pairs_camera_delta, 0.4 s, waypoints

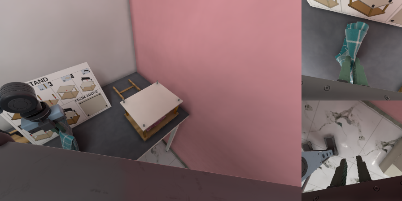R 313 666 598, 1 64 77, 99 11 -10, 22. L -391 130 469, -4 67 75, 79 -44 44, 8. Base. Head 8 50. Camera 1388, 0 -64 -77

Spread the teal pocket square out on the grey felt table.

R: position x=+0 y=+0 z=+0 | L: position x=+58 y=-56 z=-49 rotation rx=+0.0 ry=+0.0 rz=-0.7 grip=-3 | base forward=+0 left=+0 turn_left=+0.0 | head pan=+0.0 tilt=-0.1
